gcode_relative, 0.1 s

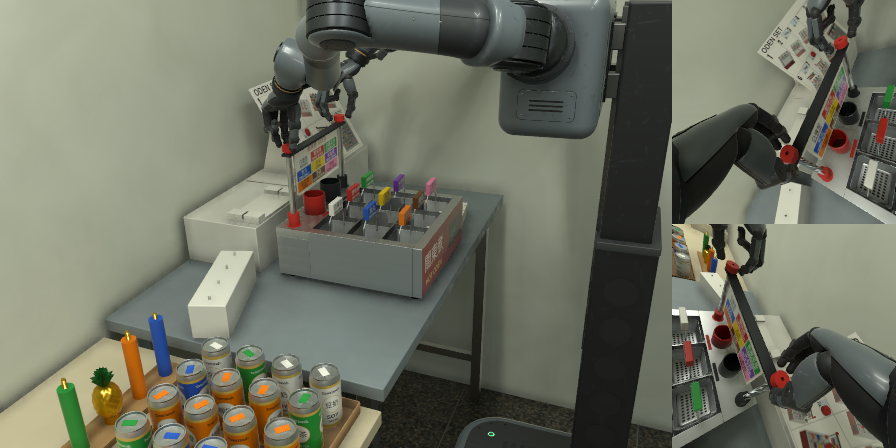R 592 -205 328, -1 -1 -100, 80 60 -1, 33, tips 17 22 123, 26 72 125, 6 72 125, -13 40 66. L 597 65 332, 0 1 -100, -80 60 1, 33, tips 17 -22 123, 26 -71 124, 6 -71 124, -13 -40 67. Base. Camera -81 1285 741, 39 -83 -40, -91 -40 -5

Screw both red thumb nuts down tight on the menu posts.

T1 G91 G1 X-0.1 Y0.3 Z0.1 A0.0 B-0.1 C7.3 S33.5
T2 G91 G1 X0.2 Y-0.4 Z-0.1 A0.4 B0.3 C9.0 S32.9
